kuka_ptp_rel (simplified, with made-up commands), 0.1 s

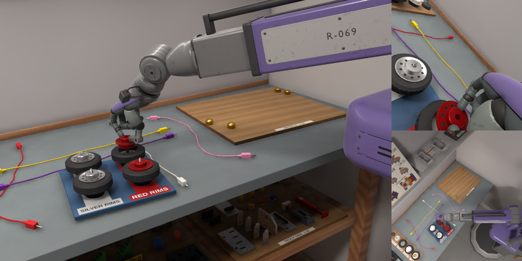R joints -32 78 89 -16 -42 27, 630 336 73, 1 1 -100, 97 23 1, 8, tips 18 28 104, 18 67 105, 7 33 79, -8 30 71, -18 31 63. Torso joints 714. Base. Camera -196 693 447, 77 -52 -37, -57 -82 -3

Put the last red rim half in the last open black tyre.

PTP_REL {A1 0.02, A2 -0.54, A3 1.2, A4 -0.15, A5 0.52, A6 0.20}
GRIP(5.6)
SET_thumb({thumb_x 0.3, thumb_y -0.5, thumb_z 1.0})
SET_index({index_x -0.5, index_y 2.1, index_z 1.0})
